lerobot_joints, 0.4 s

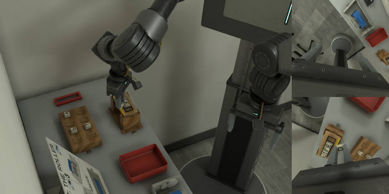R joints 76 -8 131 120 57 -33 66, 295 -391 923, 0 0 -100, 99 12 0, 18. L joints 99 14 -108 130 -72 -4 -156, 371 112 1120, 0 0 -100, 0 -100 0, 110. Torso joints 945. Base. Camera 1111 214 1905, -62 -38 -68, -53 85 2
{"right_j1.pos": 76.2, "right_j2.pos": -8.3, "right_j3.pos": 131.3, "right_j4.pos": 120.0, "right_j5.pos": 56.8, "right_j6.pos": -32.7, "right_j7.pos": 66.3, "right_grip.pos": 16, "left_j1.pos": 98.7, "left_j2.pos": 13.9, "left_j3.pos": -108.1, "left_j4.pos": 130.1, "left_j5.pos": -72.3, "left_j6.pos": -3.6, "left_j7.pos": -155.6, "left_grip.pos": 100, "t1.pos": 945.5, "forward.pos": 0.0, "left.pos": 0.0, "turn_left.pos": 0.0}

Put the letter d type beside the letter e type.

{"right_j1.pos": 73.3, "right_j2.pos": -8.7, "right_j3.pos": 131.8, "right_j4.pos": 124.9, "right_j5.pos": 60.2, "right_j6.pos": -38.2, "right_j7.pos": 98.8, "right_grip.pos": 0, "left_j1.pos": 98.8, "left_j2.pos": 13.9, "left_j3.pos": -108.0, "left_j4.pos": 130.1, "left_j5.pos": -72.3, "left_j6.pos": -3.5, "left_j7.pos": -155.6, "left_grip.pos": 100, "t1.pos": 945.1, "forward.pos": -0.3, "left.pos": 0.0, "turn_left.pos": 0.0}
